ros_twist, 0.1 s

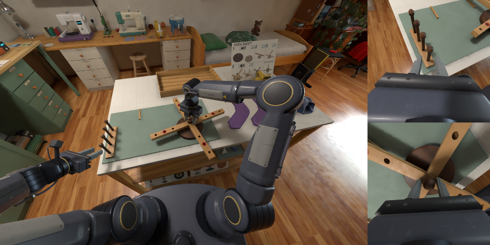R 493 -81 85, 0 0 -100, -60 -80 0, 40. L 325 375 112, 71 -25 -66, -33 -94 0, 34. Base. Camera 47 -6 634, 62 -5 -78, -8 -100 0

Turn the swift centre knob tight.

right_twist: {linear: {x: 0.000, y: 0.001, z: -0.005}, angular: {x: -0.02, y: 0.00, z: 1.94}}
right_gripper: {position: 0.040}
left_twist: {linear: {x: 0.000, y: 0.000, z: 0.000}, angular: {x: 0.00, y: 0.00, z: 0.00}}
left_gripper: {position: 0.034}
cmd_vel: {linear: {x: 0.000, y: 0.000}, angular: {z: 0.00}}
